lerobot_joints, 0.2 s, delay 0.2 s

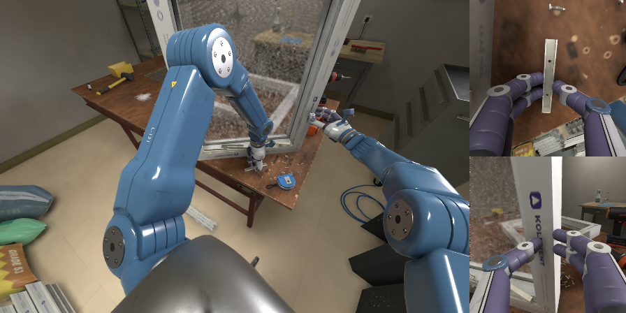R joints 107 -23 44 120 -52 -36, 760 210 232, 41 91 -3, 91 -41 0, 13, tips 0 -16 145, 12 15 147, -12 15 147. L joints 135 18 102 -23 -33 70, 531 312 18, 0 -1 -100, -45 -89 0, 10, tips 0 14 146, 12 -13 147, -12 -13 147. Torso joints 754. Camera 137 53 614, 47 46 -75, 69 -73 -1
{"right_j1.pos": 107.2, "right_j2.pos": -22.9, "right_j3.pos": 44.0, "right_j4.pos": 119.5, "right_j5.pos": -52.2, "right_j6.pos": -36.0, "right_grip.pos": 10, "right_thumb_x.pos": 0.0, "right_thumb_y.pos": -15.7, "right_thumb_z.pos": 145.1, "right_index_x.pos": 11.5, "right_index_y.pos": 14.7, "right_index_z.pos": 146.8, "right_middle_x.pos": -11.5, "right_middle_y.pos": 14.6, "right_middle_z.pos": 146.8, "left_j1.pos": 134.7, "left_j2.pos": 17.9, "left_j3.pos": 101.7, "left_j4.pos": -22.6, "left_j5.pos": -32.5, "left_j6.pos": 69.5, "left_grip.pos": 8, "left_thumb_x.pos": 0.0, "left_thumb_y.pos": 14.4, "left_thumb_z.pos": 145.9, "left_index_x.pos": 11.5, "left_index_y.pos": -12.7, "left_index_z.pos": 147.1, "left_middle_x.pos": -11.5, "left_middle_y.pos": -13.0, "left_middle_z.pos": 147.0, "t1.pos": 754.0}

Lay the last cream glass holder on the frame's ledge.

{"right_j1.pos": 107.5, "right_j2.pos": -23.1, "right_j3.pos": 44.5, "right_j4.pos": 119.8, "right_j5.pos": -52.4, "right_j6.pos": -36.3, "right_grip.pos": 0, "right_thumb_x.pos": 0.0, "right_thumb_y.pos": -15.7, "right_thumb_z.pos": 145.1, "right_index_x.pos": 11.5, "right_index_y.pos": 10.0, "right_index_z.pos": 145.5, "right_middle_x.pos": -11.5, "right_middle_y.pos": 11.5, "right_middle_z.pos": 145.8, "left_j1.pos": 139.0, "left_j2.pos": 17.8, "left_j3.pos": 102.3, "left_j4.pos": -23.9, "left_j5.pos": -35.7, "left_j6.pos": 68.7, "left_grip.pos": 0, "left_thumb_x.pos": 0.0, "left_thumb_y.pos": 2.9, "left_thumb_z.pos": 140.9, "left_index_x.pos": 11.5, "left_index_y.pos": -4.0, "left_index_z.pos": 143.4, "left_middle_x.pos": -11.5, "left_middle_y.pos": -4.3, "left_middle_z.pos": 143.3, "t1.pos": 754.0}
